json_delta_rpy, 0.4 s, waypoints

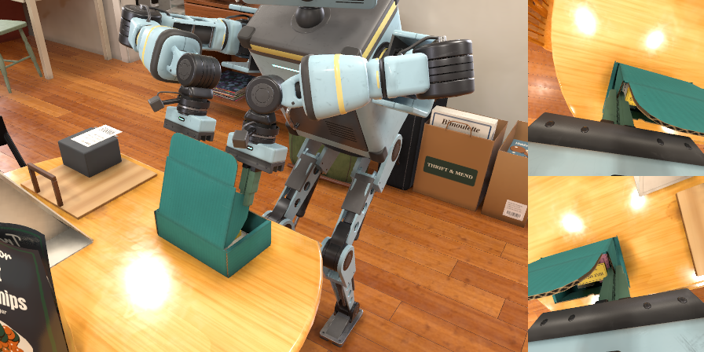R 561 -50 150, 34 -1 -94, -8 -100 -2, 2. L 575 140 150, 32 -1 -95, -1 -100 1, 2. Base. Camera 1184 651 690, -68 -52 -52, -61 80 0

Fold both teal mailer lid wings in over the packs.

{"right": {"position": {"x": -18.2, "y": 2.3, "z": -24.7}, "rotation": {"roll": 1.5, "pitch": -15.4, "yaw": -4.4}, "grip": 0.00}, "left": {"position": {"x": -18.3, "y": -0.1, "z": -24.2}, "rotation": {"roll": -2.6, "pitch": -15.5, "yaw": 4.5}, "grip": 0.00}, "base": {"forward": 0.1, "left": 0.0, "turn_left": 0.0}}
